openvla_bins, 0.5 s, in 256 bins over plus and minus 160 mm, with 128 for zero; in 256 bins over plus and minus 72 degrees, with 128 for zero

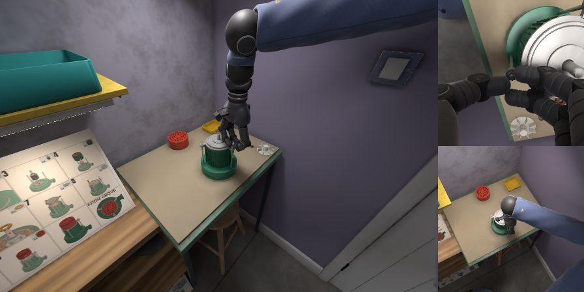R 56 0 627, 0 80 60, -51 -52 69, 0, tips 0 -12 160, 15 12 162, -15 3 158. Base. Head -8 36. Camera 536, 0 -80 -59

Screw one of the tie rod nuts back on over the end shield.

128 130 124 128 65 81 19 128 120 128 128 138 129 128 137 129 128 128 128 128 128
